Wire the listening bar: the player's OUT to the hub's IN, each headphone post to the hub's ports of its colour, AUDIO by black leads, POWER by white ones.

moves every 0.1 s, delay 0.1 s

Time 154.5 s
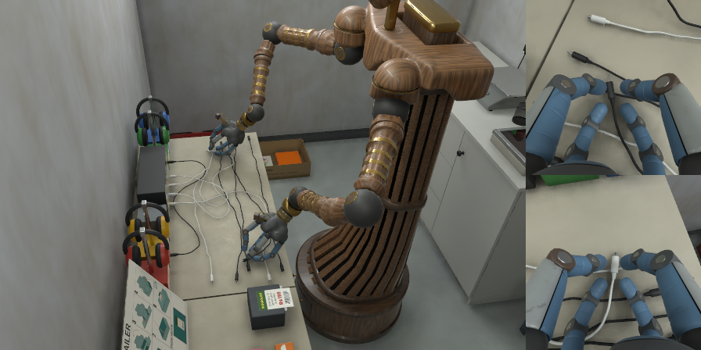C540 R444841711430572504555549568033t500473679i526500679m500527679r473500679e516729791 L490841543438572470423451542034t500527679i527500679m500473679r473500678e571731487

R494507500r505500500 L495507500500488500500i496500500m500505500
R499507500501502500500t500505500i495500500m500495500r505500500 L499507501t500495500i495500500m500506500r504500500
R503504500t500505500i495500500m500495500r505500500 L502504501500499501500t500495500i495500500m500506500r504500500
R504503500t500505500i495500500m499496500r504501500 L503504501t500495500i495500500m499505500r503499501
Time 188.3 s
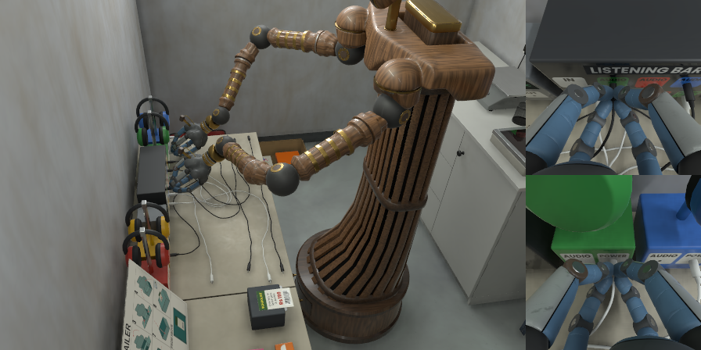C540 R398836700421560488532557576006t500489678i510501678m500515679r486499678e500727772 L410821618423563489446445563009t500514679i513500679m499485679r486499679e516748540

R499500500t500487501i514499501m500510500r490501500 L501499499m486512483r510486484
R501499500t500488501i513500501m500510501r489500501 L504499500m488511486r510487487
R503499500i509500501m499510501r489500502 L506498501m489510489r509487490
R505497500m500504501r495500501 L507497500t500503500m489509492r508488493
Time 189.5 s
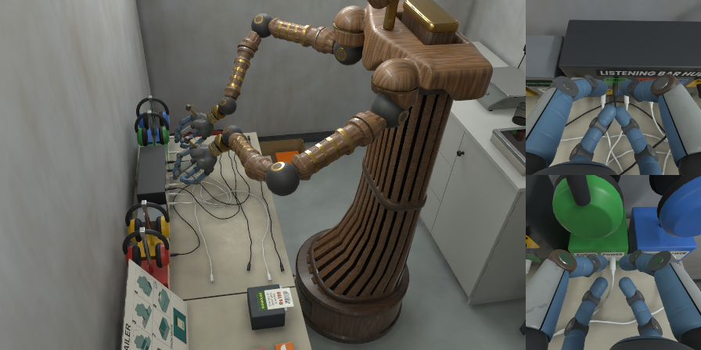C540 R408821701420560490534557575031t500475679i525500679m500525679r475500679e504715779 L418807617423562488445444562024t500526679i525500679m491482674r477490677e517742534

R544490504498516493500 L522498462504485494500m507494504r498507502
R545492505498517493500e501497501 L521501460504484494500m506496502r498506501
R547494505498517492500 L521503460504485494500
R548495506498517492500 L522502461504485494500
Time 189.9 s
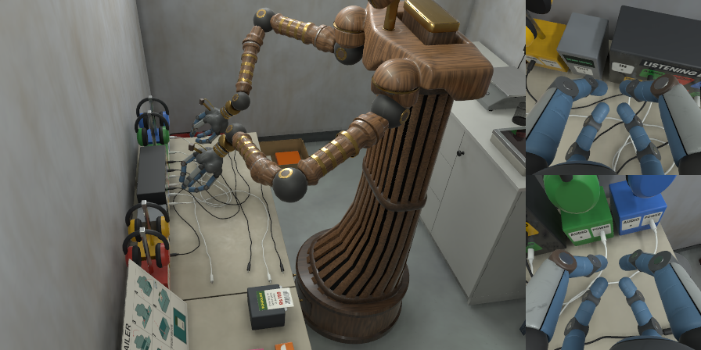C540 R427817704426567506556556562031t500475679i525500679m500525679r475500679e506710781 L428806600432570476429446545030t500526679i525500679m499476679r476498679e523742527

R548496506498517493500 L521504460504484494500
R548496506498517492500 L520505461504485494500
R548497506498517492500 L519505460503485494500
R547498506498518492500 L519505460503485494500
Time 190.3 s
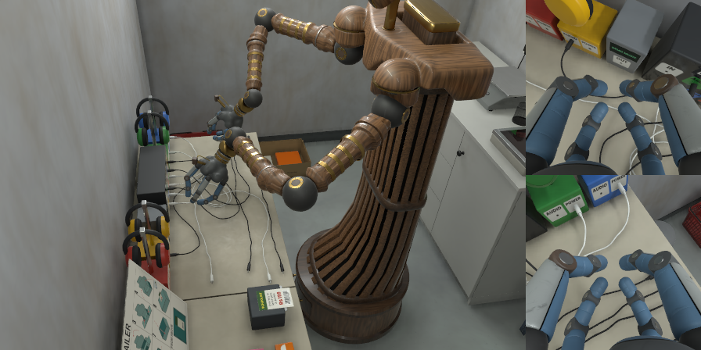C540 R445815707436575518573551546031t500475679i525500679m500525679r475500679e507710782 L436808585443576468418450527031t500526679i525500679m500475679r476499679e530745519

R547498507498518492500 L520506460504485493500
R547498507498517493500 L520506460504485494500
R548498507498517493500 L519506460504485494500
R548498507498517492500 L519506460503485494500
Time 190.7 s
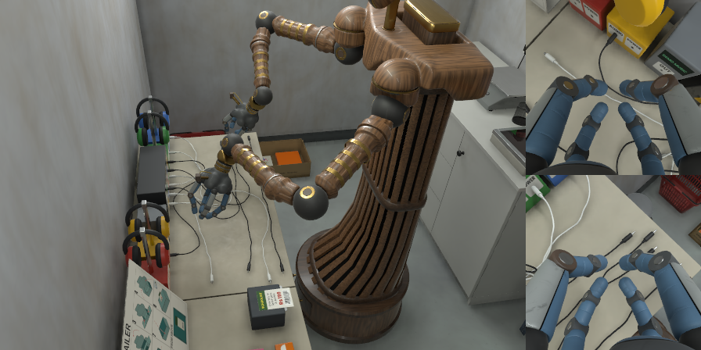C540 R469815710452582530588544521031t500475679i525500679m500525679r475500679e508714784 L445812565461583461409458502031t500526679i525500679m500475679r476499679e538747512

R548499507498517492500 L518505460503485494500
R544499506498516492500 L517505464504486494500
R528500504499511495500 L512504478502491496500
L505501492
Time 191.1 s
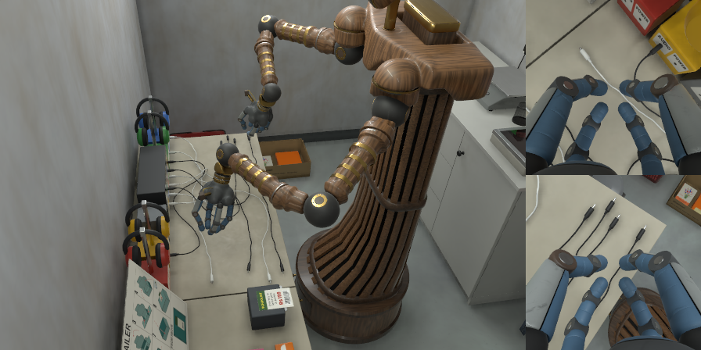C540 R488814713469588536594534498031t500475679i525500679m500525679r475500679e511720787 L453814548477588460408467480031t500526679i525500679m500475679r476499679e545750507

R502501500
R501500500500500499500
hold
hold
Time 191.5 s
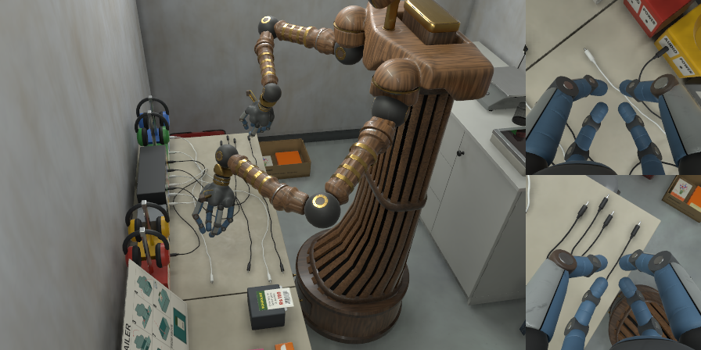C540 R489814713470588537594533496031t500475679i525500679m500525679r475500679e511721787 L453815548477588459408467480031t500526679i525500679m500475679r476499679e546750506

hold
R501500500 L501499501
hold
L501499501
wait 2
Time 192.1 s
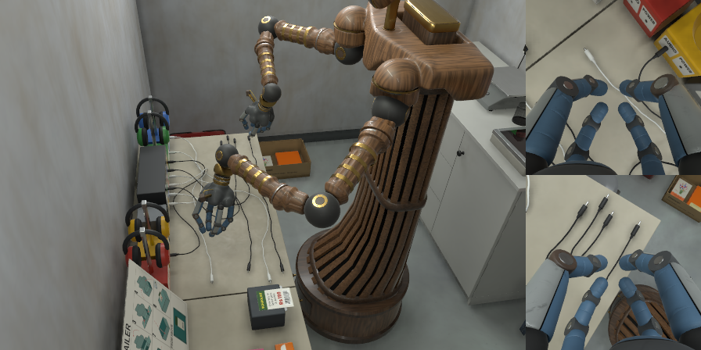C540 R489814713470588537594533496031t500475679i525500679m500525679r475500679e511721787 L453815548477588459408467480031t500526679i525500679m500475679r476499679e546750506

R502499500
R500504506500503500500 L502503493500496500500
R497513518500510500500 L502512481500488500500
R495519527501514501500 L501518473499483501500
R495520529501515501500 L501520471499482501500
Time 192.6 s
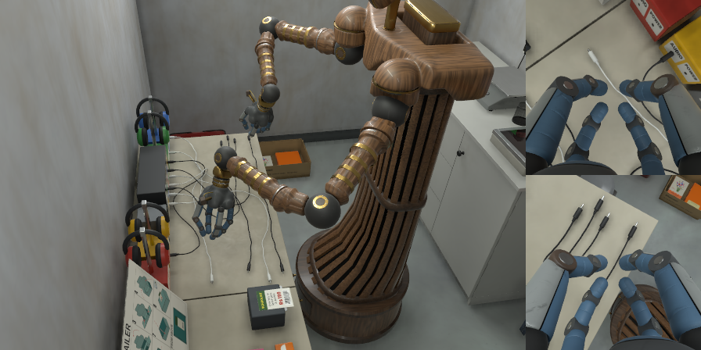C540 R489817717473588539594533490031t500475679i525500679m500525679r475500679e513723789 L453817544481588457410467472031t500526679i525500679m500475679r476499679e546752507

R495520529501515501500 L502521471499482500500
R495520528501515501500 L502520471499482500500
R495521527501515500500 L502521472498482500500
R495522526501515500500 L502522473498482501500
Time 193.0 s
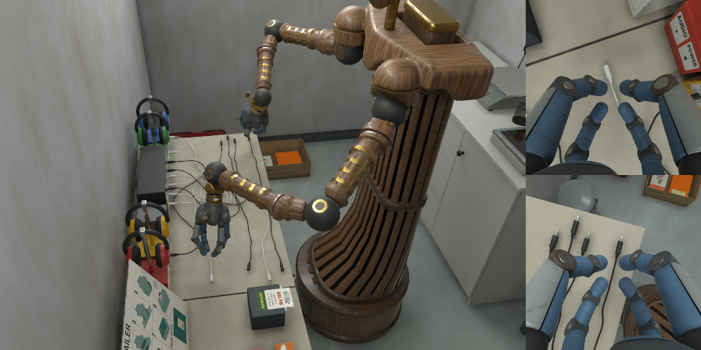C540 R487826730482587545589535469031t500475679i525500679m500525679r475500679e519729794 L454826531493588453421466449031t500526679i525500679m500475679r476499679e547757509

R496524524501514501500 L502525475499484501500
R497527522501510501500 L501527478499488500500
R498525516500506501500 L501525484499492500500
R499520507 L501520493
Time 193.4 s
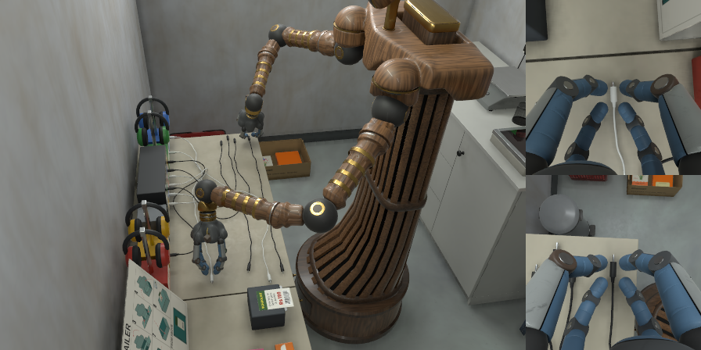C540 R485836740491587549581535454031t500475679i525500679m500525679r475500679e524736796 L454836521504587451434465433031t500526679i525500679m500475679r476499679e546762513

R501513501 L501512498
hold
R501500500500500500500 L502501500
Lr499500501
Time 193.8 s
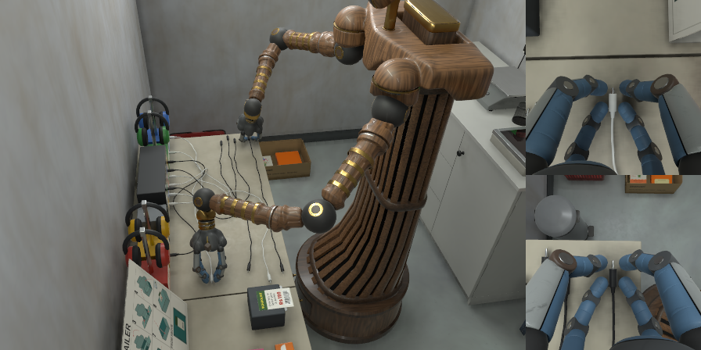C540 R484844743492587549579536451030t500475679i525500679m501524678r476499678e525739796 L454843518507587451437465430030t500526679i525500679m500476679r476500678e545765515

Rr499501501 L501500500
R500501500t500505500i495500500m499496501r504501501 L501501500t500495500i495500500m500504501r503500501
R499502500 L501502500t500493500r504500501
R499503500t500506500i495500500m499496501r504501501 L501504500t500495500i495500500m499504501r504500501
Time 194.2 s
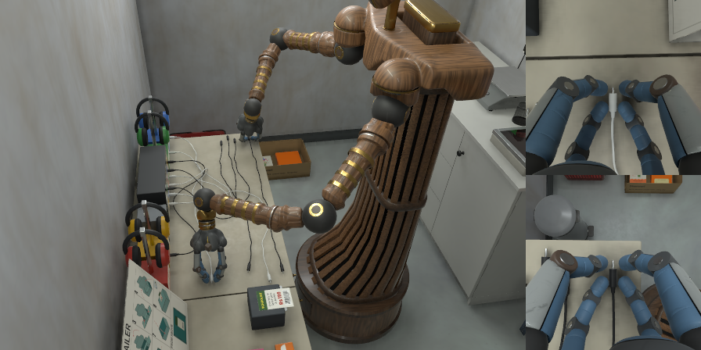C540 R484844743492587549579535451025t500477679i523500679m501521678r478499678e525739796 L454844518506587451437465430025t500523679i523500679m501478679r478501678e546765515

R500504500t500506500i494500500m499496501r504501501 L501505500t500495500i494500500m499505500r504499500
R501504499t500502499i498500499m499499500r501501500 L501504500t500499500i497500499m499501500r501499500
R501504500t500502498i496500497m498498498r501502498 L501504500t500498498i496500497m498502498r502498498
Rt500500498 Lm497501499r501497499
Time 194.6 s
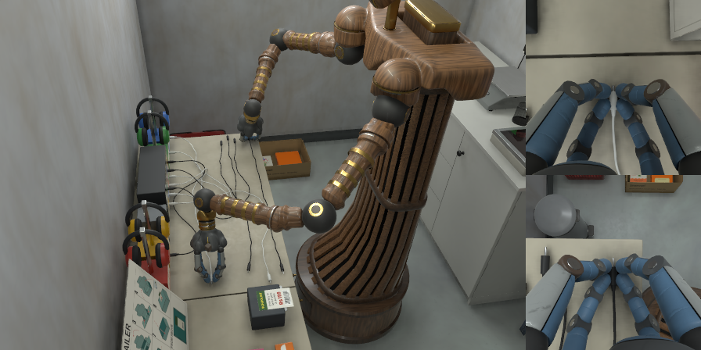C540 R484845742492587549579535451013t500483679i518500679m503516678r484497678e524740796 L454845519506587451437465430015t500518679i518500679m503484678r483503678e545765515

R501502500r500503500 Lt500499499
R501498500 L501498500
R501493500 L502493500
R500486498500496500500 L503487501500496500500
